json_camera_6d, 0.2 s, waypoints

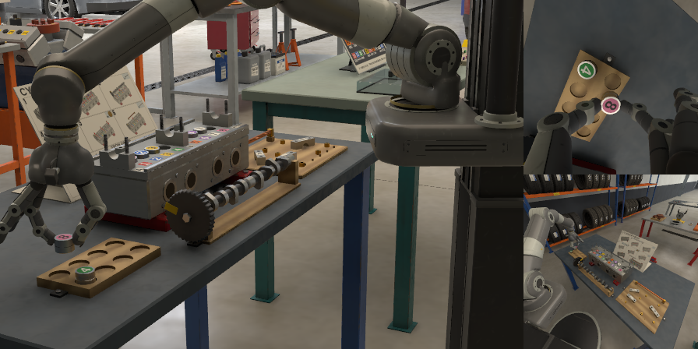R -360 109 1492, -4 96 29, -100 -5 1, 27, tips 0 -27 174, 30 110 169, 0 24 177, -30 109 169. Base. Camera 614, -1 -96 -29
{"arm": {"position": [-0.360, 0.109, 1.492], "rotation": [-0.019, 0.288, -0.957, -0.999, -0.047, 0.005], "gripper": 0.027, "thumb": [0.000, -0.027, 0.174], "index": [0.030, 0.110, 0.169], "middle": [0.000, 0.024, 0.177], "ring": [-0.030, 0.109, 0.169]}, "base": [0.000, 0.000, 0.000]}

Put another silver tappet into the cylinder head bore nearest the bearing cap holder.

{"arm": {"position": [-0.343, 0.061, 1.527], "rotation": [-0.028, 0.288, -0.957, -0.999, -0.050, 0.014], "gripper": 0.012, "thumb": [0.000, 0.009, 0.158], "index": [0.030, 0.102, 0.174], "middle": [0.000, -0.027, 0.146], "ring": [-0.030, 0.104, 0.172]}, "base": [0.000, 0.000, 0.000]}
